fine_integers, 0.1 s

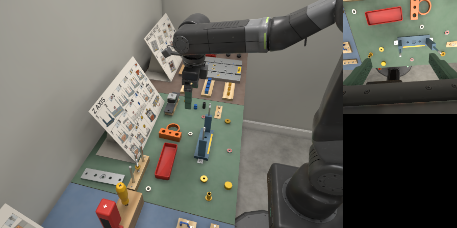R 492 -141 327, 0 0 -100, 0 -100 0, 110. Base. Camera 382 483 811, 21 -71 -67, -96 -27 -2
49205,-14125,32685,-31392,-20,10,11000,0,0,0

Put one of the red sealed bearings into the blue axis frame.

48824,-18736,29828,-31415,-1,13,7000,12,29,1
